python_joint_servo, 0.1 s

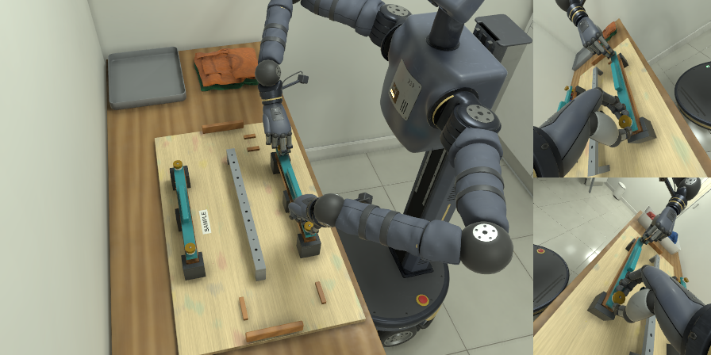R joints 99 46 -116 114 113 -38 -41, 422 -86 119, 0 0 -100, -5 100 0, 22, tips 15 30 125, 24 68 125, 6 66 126, -10 40 66, -21 39 59. L joints 98 68 -114 116 114 -45 -49, 425 210 119, 0 0 -100, -14 99 0, 20, tips 15 -28 124, 24 -63 126, 6 -64 125, -10 -42 60, -21 -40 54. Torso joints 690. Base. Camera 721 911 1143, -16 -65 -75, -97 23 1
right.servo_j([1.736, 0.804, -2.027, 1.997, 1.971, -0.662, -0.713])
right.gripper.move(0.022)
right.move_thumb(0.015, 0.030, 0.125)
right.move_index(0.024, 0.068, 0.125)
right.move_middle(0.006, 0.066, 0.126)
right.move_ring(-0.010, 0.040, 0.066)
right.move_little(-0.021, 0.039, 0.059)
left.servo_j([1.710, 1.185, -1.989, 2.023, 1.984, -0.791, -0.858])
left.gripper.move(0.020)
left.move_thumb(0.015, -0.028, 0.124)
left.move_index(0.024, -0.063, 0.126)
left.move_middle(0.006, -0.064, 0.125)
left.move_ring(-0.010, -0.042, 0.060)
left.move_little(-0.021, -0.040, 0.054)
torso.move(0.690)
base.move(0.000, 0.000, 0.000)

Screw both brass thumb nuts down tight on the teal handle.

right.servo_j([1.736, 0.803, -2.027, 1.996, 1.970, -0.661, -0.712])
right.gripper.move(0.017)
right.move_thumb(0.016, 0.036, 0.123)
right.move_index(0.023, 0.063, 0.124)
right.move_middle(0.006, 0.062, 0.124)
right.move_ring(-0.010, 0.040, 0.065)
right.move_little(-0.021, 0.039, 0.060)
left.gripper.move(0.005)
left.move_thumb(0.016, -0.034, 0.123)
left.move_index(0.023, -0.059, 0.125)
left.move_middle(0.006, -0.062, 0.125)
left.move_little(-0.021, -0.041, 0.054)
